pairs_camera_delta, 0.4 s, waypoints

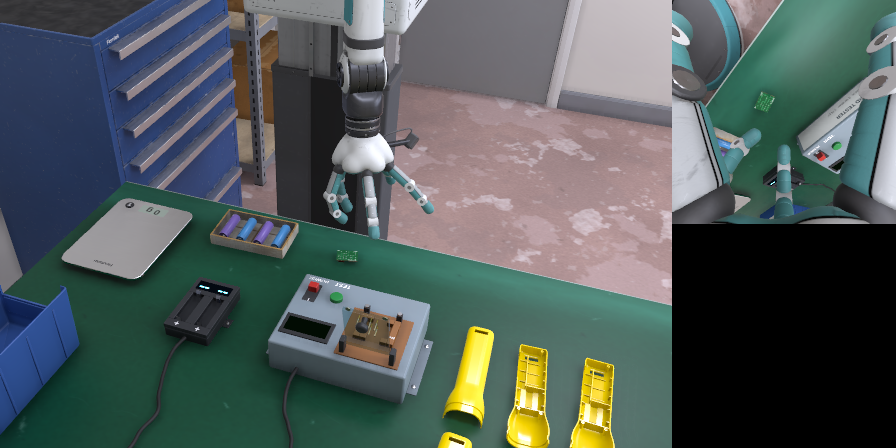R 49 -23 1232, 2 89 45, -49 40 -78, 158, tips 0 -119 127, 112 -36 130, 69 95 130, -23 32 147, -37 -12 147. Camera 840, 2 -80 -60

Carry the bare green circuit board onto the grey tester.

position x=+17 y=+47 z=+55 rotation rx=+9.2 ry=-7.4 rz=-1.7 thumb thumb_x=+0 thumb_y=+0 thumb_z=+0 index index_x=+0 index_y=+0 index_z=+0 middle middle_x=+0 middle_y=+0 middle_z=+0 ring ring_x=+0 ring_y=+0 ring_z=+0 little little_x=+0 little_y=+1 little_z=-1
